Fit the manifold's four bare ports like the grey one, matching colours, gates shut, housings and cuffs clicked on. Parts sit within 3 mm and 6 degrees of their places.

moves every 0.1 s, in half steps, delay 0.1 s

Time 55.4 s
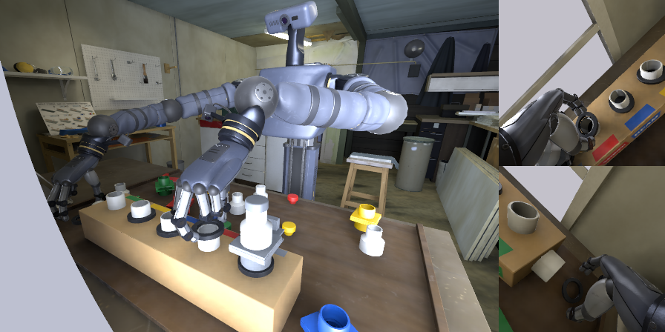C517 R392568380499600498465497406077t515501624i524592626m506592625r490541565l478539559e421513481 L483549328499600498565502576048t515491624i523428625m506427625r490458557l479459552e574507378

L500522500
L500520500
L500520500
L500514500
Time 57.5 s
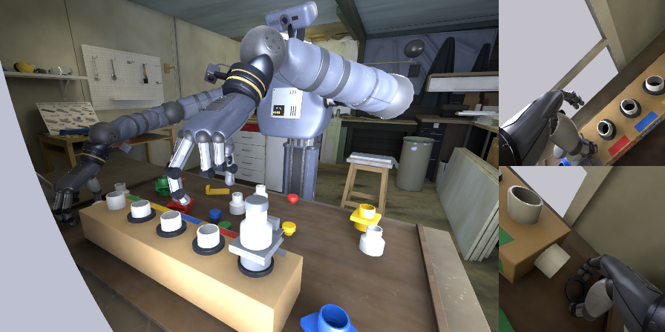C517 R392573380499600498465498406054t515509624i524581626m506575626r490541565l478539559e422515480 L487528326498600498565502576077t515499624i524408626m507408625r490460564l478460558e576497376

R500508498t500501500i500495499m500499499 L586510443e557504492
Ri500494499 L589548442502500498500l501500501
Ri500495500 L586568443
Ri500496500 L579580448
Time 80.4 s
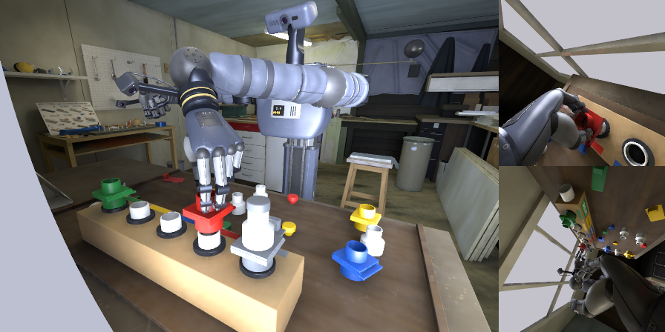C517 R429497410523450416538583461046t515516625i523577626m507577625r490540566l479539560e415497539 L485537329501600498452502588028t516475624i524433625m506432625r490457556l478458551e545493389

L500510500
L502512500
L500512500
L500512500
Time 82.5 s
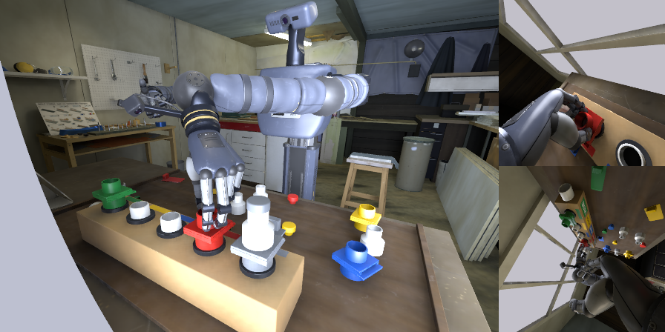C517 R430497411523450417538583460046t515516625i523577626m507577625r490540566l479539560e415497539 L484544329498600494450504586027t515474624i524432625m506432625r490457556l478458551e545499389

L500538498e498508502
L502522498e498500500
L502508498e498498500
L502498498e498496500
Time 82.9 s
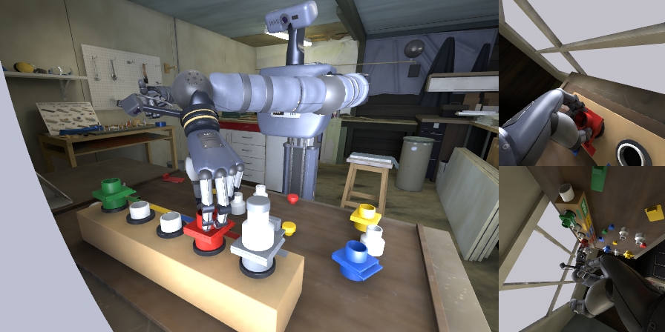C517 R429497410523450417538583460046t515516625i523577626m507577625r490540566l479539560e415496540 L484544329499600495450504587027t515474624i524432625m506432625r490457556l478458551e545498389

L502496500e498498500
Le498498500
Lt502473491i498514496m500514495
hold
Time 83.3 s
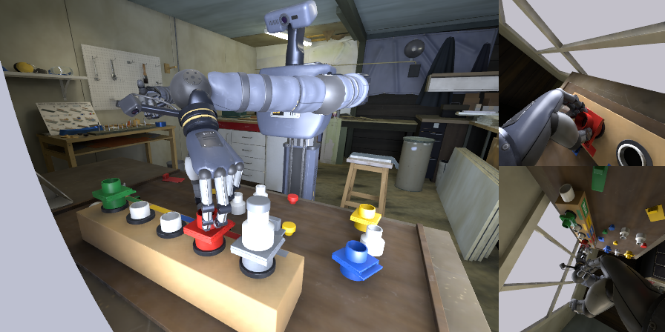C517 R429497409523450416538584461046t515516625i523577626m507577625r490540566l479539560e415496540 L484544329500600496450504586027t515475624i524433625m506432625r490457556l478458551e545497389

Lt503468488i498517495m500517494
R500498500500500498500 Lt503466487i498518494m499518493
R500496498499504496500
R499494494498508491500 Lt503469489i498516495m499516493
R497492493499510487500 Lt504466487i497517495m500518493
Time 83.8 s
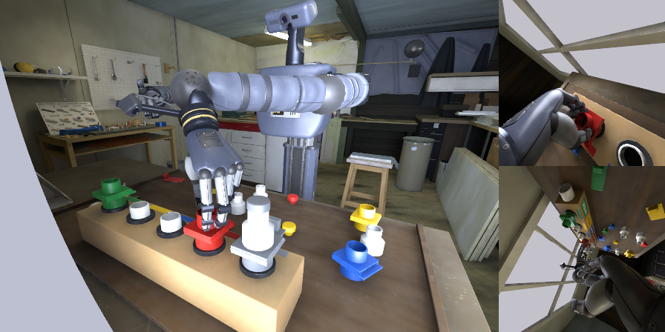C517 R429497409521450416539583460046t515516625i523577626m507577625r490540566l479539560e415496539 L484544329500600495450504586027t515475624i524433625m505432625r490457556l478458551e545497389

R496492491500514484500
R492494490500520480500
R486498491504524474500 Li497518494
R477508493507528467500
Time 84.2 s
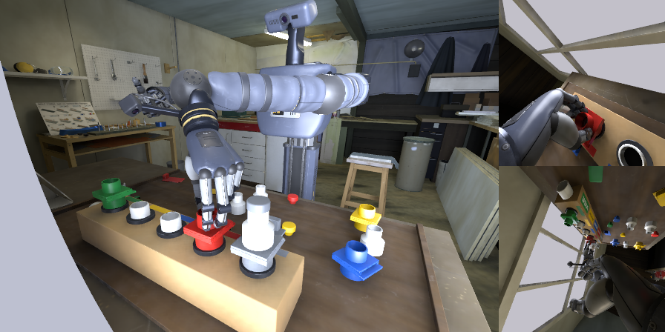C517 R427495407506448415544578455046t515516625i523577626m507577625r490540566l479539560e414497539 L485544329500600495450504586027t516475624i524433625m506432625r490457556l478458551e545497389

R468526497512534455500
R458548505520540445500e500498502
R451572516526544438500e501502506
R450600532536550430500
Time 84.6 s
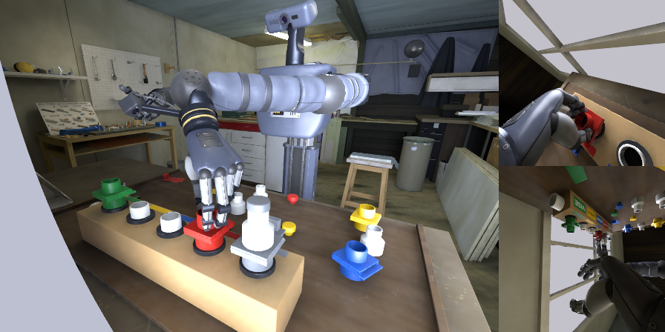C517 R419501406470459414555566449046t515516625i523577626m507577625r490540566l479539560e414496539 L485544329500600495450504586027t516475624i524433625m506432625r490457556l478458551e545498389

R458610544538550428500
R471618557542548429500
R485620566546548432500
R501610572546544438500
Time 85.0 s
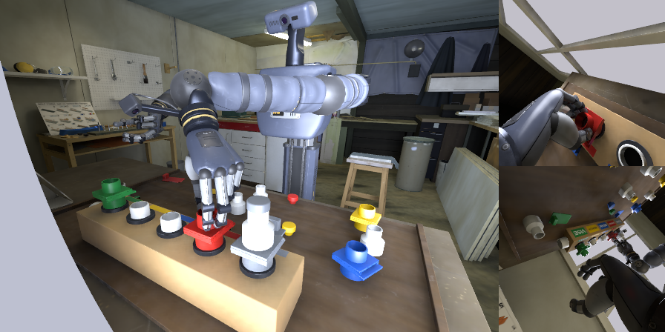C517 R408526416431510428566549443046t515516625i523577626m507577625r490540566l479539560e415496540 L485544329500600495450504586027t516475624i524433625m506432625r490457556l478458551e545498389

R515596573545538442500
R524576569545532446500
R531554562542524450500
R538534551537516453500e499506494
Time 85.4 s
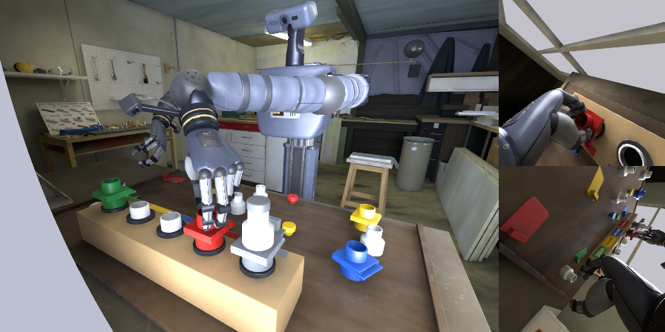C517 R409550432430561462568540439046t515516625i523577626m507577625r490540566l479539560e415496541 L485544329500600495450504586027t516475624i524433625m506432625r490457556l478458551e545498389

R540518542533510454500e498508489 Lt503469489i498516495m499516493
R544506532528506457500e497508493 Lt502474492i499513496m500514494
R543494526522502458500 Lt502471490i498515496m500515494
R544486522519498461500 Lt502472491i498514496
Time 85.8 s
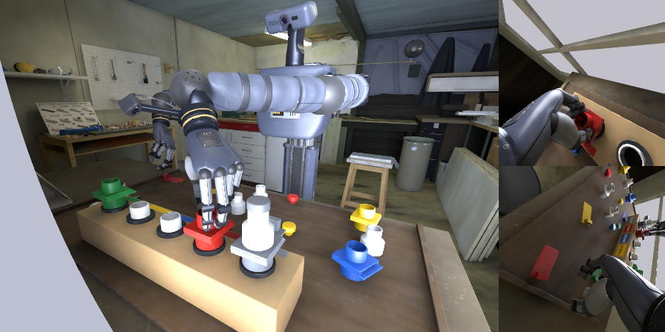C517 R417556442450585484574532442046t515516625i523577626m507577625r490540566l479539560e415497539 L484544329500600495450504586028t516475624i524433625m506432625r490457556l478458551e545498389

R544480516514496462500 Lt502475492i498512496m499513495
R540476513512496466500 Lt502472491i498514496m499514494
R536474512509494469500 Lt502473491i498513496
R532474511506494473500 Lt502475492i498512496m500513495
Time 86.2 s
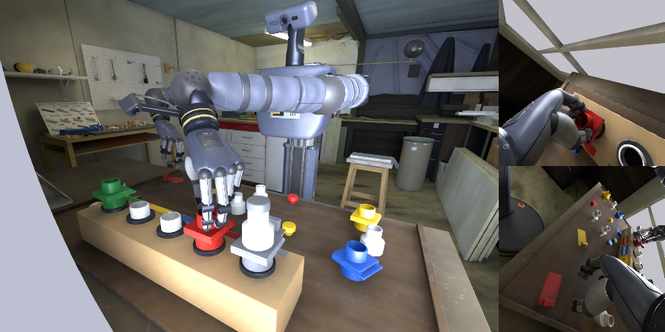C517 R429552447480598496583515447046t515516625i523577626m507577625r490540566l479539560e414497538 L485544329500600495450504586028t516475624i524433625m506432625r490457556l478458551e545498389

R527476508505494479500 Lt502472491i498514496m500514494
R519480506504496482500 Lt502473491i498513496
R513486505503496486500 Lt502472491
R507492504 Lt502473491
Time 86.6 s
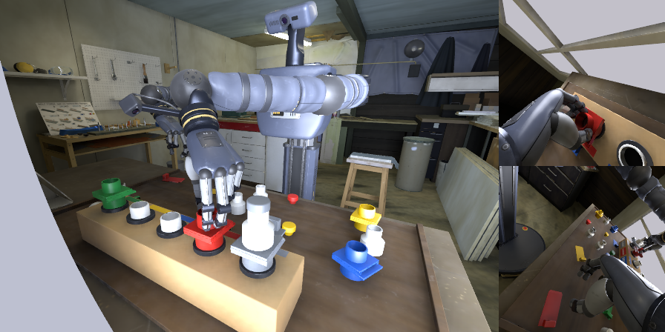C517 R435547449497600499587503451046t515516625i523577626m507577625r490540566l479539560e414497537 L485544329500600495450504586028t516475624i524433625m507432625r490457556l478458551e545498389

R504496501
R502498500500500500500 Lt502474492i498512497m499513495
Lt502473491i498513496
Lt502474492
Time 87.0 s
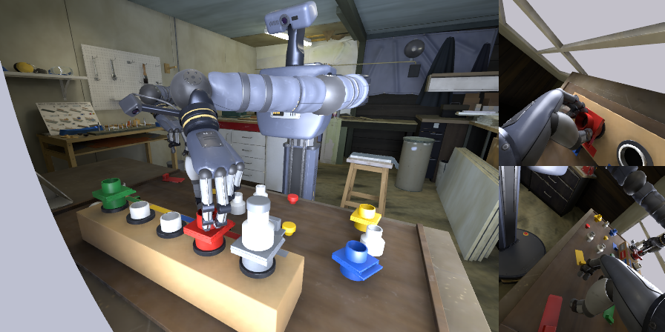C517 R437546450500600500588500452046t515516625i523577626m507577625r490540566l479539560e414497537 L485544329500600495450504586028t516475624i524433625m506432625r490457556l478458551e545498389

Rt500504500i500496500m499496500 Lt502480494i498510497m500510496
R493506503502496502500t500505499i500498499m499498499 Lt501492499i499504500m500504499
R482516506503492507500t501516497i500492499m499493498r500501498l500501498 L500496500t500501500i500499500m500499500
R466532513507484514500t500503500i500499500m500499500r500501500l500501500 Lt500502500i500498500m500498500
R453546520510476521500t501512497i499493499m500493499r500500498l500500499 Lt500502500i500497500m500497500
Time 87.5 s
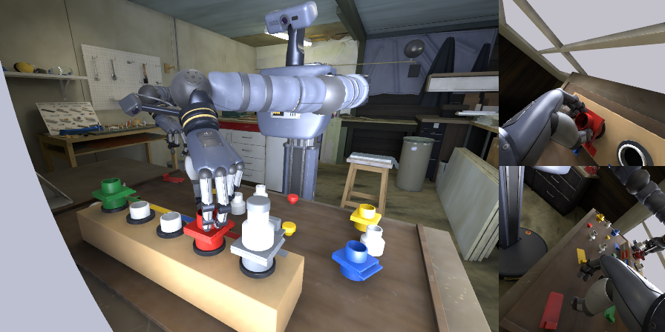C517 R434548450498600501589503454036t515523624i523573625m506574624r490540566l479539559e414498536 L485544328500600495450504586030t516477624i524432626m506431626r490457556l478458551e545498389

R446554521509474523500t499495501i500501500m501500501r500500501l500500501 L500490502t500503500i500496500m500496500
R451554520507476522500 L502478502t500510500i500489500m500490500r500501502l500500502
R464546517506482518500i501503501 L505458503500502500500t500511500i500488500m500489500r500502506l500501504
R477534511504488511500 L513442507500504498500r500501505l501503505
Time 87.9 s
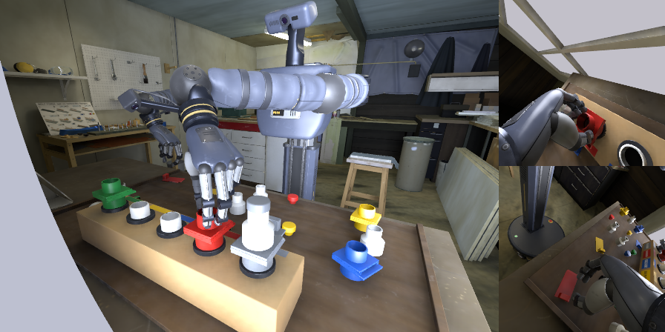C517 R423559455482598505594519471031t515525624i523571625m507571625r490540566l479539559e413500533 L484541329500600495450504586040t515481624i524426626m506426626r490458556l478458551e545497389

R489520504 L531444519502512500500l501502505e559474466
R498510502500498502500 L548458533502520500500r500502503l500500503e588482452
R502504500 L563468540502524500500r500502503l500500503e606490454
L575482549502530500500r500501503
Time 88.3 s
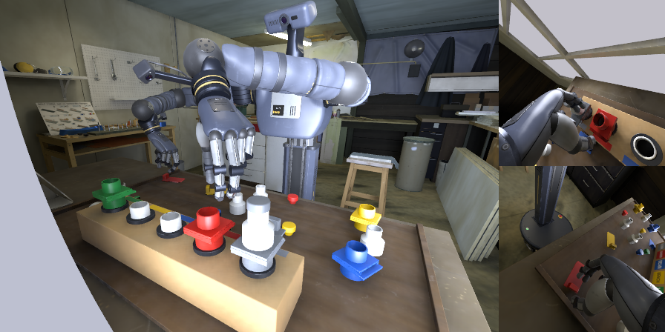C517 R419564456477597506594524477034t514522624i524572625m507572625r490541566l479539560e413501532 L490530333500600495457504590057t515490624i524417626m506418626r490459562l478460557e557492382

R500500500 L586492556502536498500
L595504562502542498500r500499502
L601512563502548498500e646510489
L606518560502550498500
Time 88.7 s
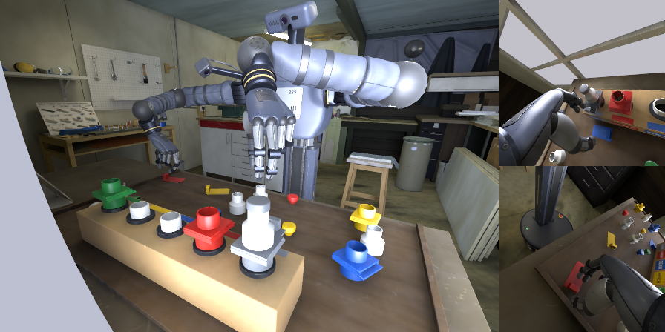C517 R420564456476597506594524477035t514522624i524572625m507572625r490541566l479539560e413501532 L505528343499600496478504598058t515490624i524417626m506418626r490460565l478461559e584493375

L606524558502550498500
L604530558504552499500
L605536554504554499500
L604540549502554498500
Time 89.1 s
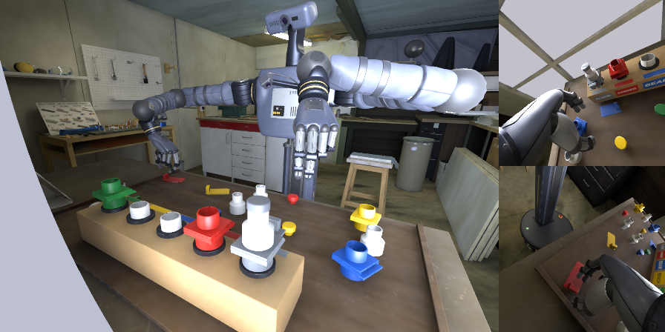C517 R420564456476597506594524477035t514522624i524572625m507572625r490541566l479539560e413501532 L530533357498600497520503598058t515490624i524417626m506418626r490460566l478461559e616497379

L604544547502556498500
L604548541502558498500
L601550536502558498500
L592552528500554498500
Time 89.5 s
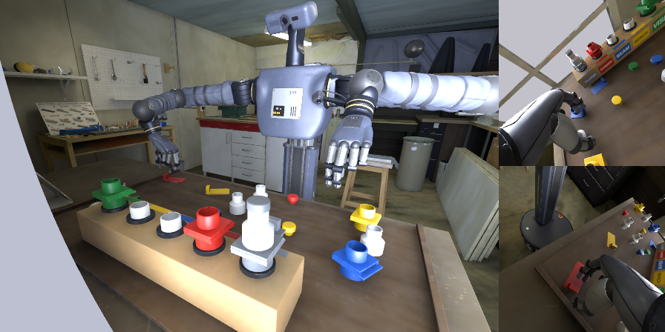C517 R420564456476597506594524477035t514522624i524572625m507572625r490541566l479539560e413501532 L553542368499600499558501581058t515490624i524417626m506418626r490460566l478461559e648497399

L582552520500550500500
L561544511500540500500
L540534505500526500500
L520524500500516500500
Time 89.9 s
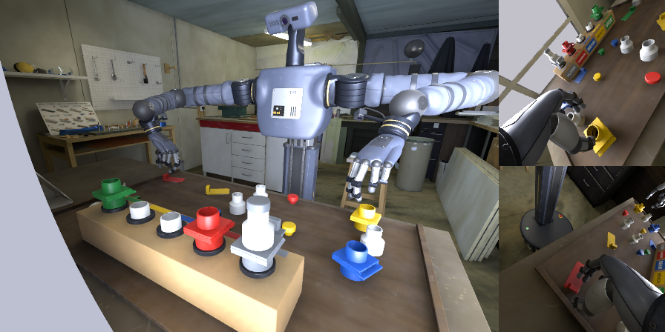C517 R420564456476597506594524477035t514522624i524572625m507572625r490541566l479539560e413501532 L570553373499600499583501555058t515490624i524417626m506418626r490460566l478461559e663492418

L508514500
L502506498500502498500
hold
hold
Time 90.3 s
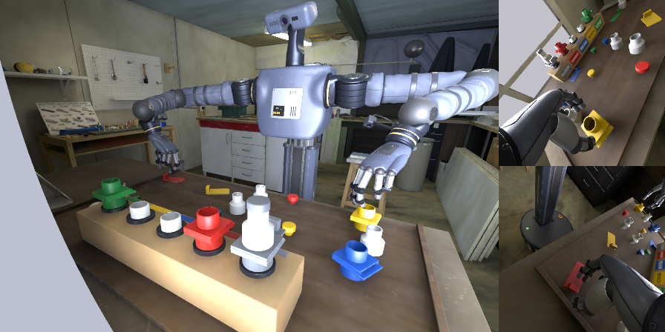C517 R420564456476597506594524477035t514522624i524572625m507572625r490541566l479539560e413501532 L573556373499600499587501549058t515490624i524417626m506418626r490460566l478461559e664491420

R500510500t501503500i500497500m500498500
R500522500t501506500i500495500m500495500
R500528500i500495500
R498526500t500504500i500495500m500495500
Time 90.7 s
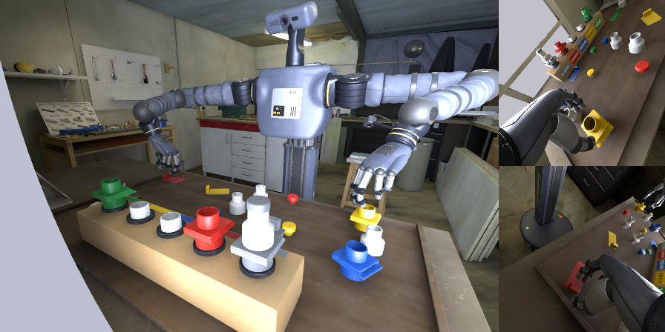C517 R420567456476597506594524477030t515525624i524569625m507570625r490541566l479539560e413502532 L573557373500600500587500549058t515490624i524417626m506418626r490460566l478461559e664491420

R500522500t500504500i500495500m500495500
R500516500i500495500m500495500
Rt500504500i500494500m500495500
Rt500504500i500495500m500495500
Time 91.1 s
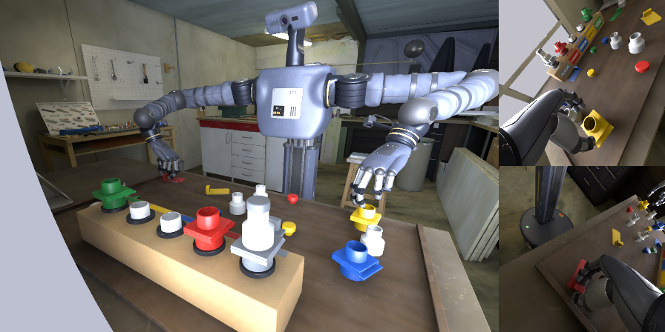C517 R420571456476597506594524477018t515530624i524563625m507563625r490541566l479539560e413503531 L573557373500600500587500549058t515490624i524417626m506418626r490460566l478461559e664491420

Ri500495500m500495500
Rt500504500i500494500m500495500
Rt499500500i500499500m499500500
Rt500507498i499497499m499498499r500500499l500500499
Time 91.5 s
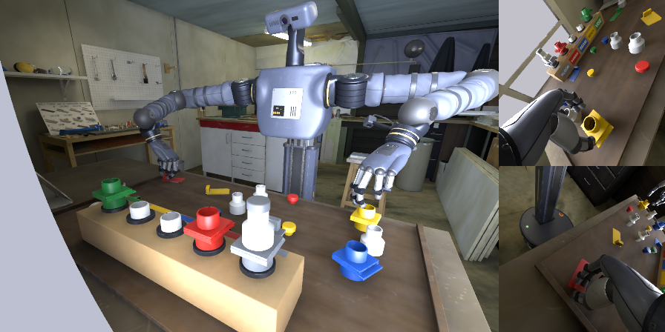C517 R420571456476597506594524477011t515532625i524558626m507559625r490541566l479539560e413503531 L573557373500600500587500549058t515490624i524417626m506418626r490460566l478461559e664491420

R500490500t501515495i498495497m499495497r500500497l500500497
R505480495500502500500t502519493i498492496m500492496l501500497
R520474476500512500500t502517494r500500497
R535472450500524498500i498490497m500491496r500500497l501501498
